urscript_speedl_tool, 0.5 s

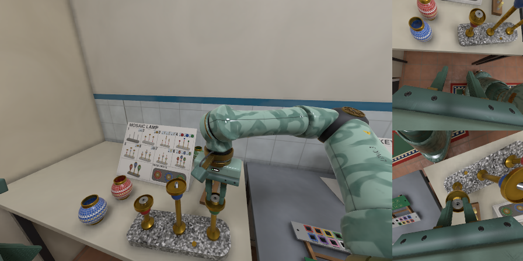R 54 298 278, 0 100 0, -93 0 36, 24. L -289 302 139, 23 86 45, 89 0 -45, 45. Base. Head -36 20. Camera 482, 0 34 94, 100 0 0

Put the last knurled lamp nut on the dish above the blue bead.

speedl(in_tool([0.001, 0.000, -0.001, 0.01, 0.00, 0.00]), a=5) # right
rq_move(171) # right
speedl(in_tool([0.000, 0.000, 0.000, 0.00, 0.00, 0.00]), a=5) # left
rq_move(151) # left
set_base([0.000, 0.000, 0.000])
set_head([0.00, 0.00])
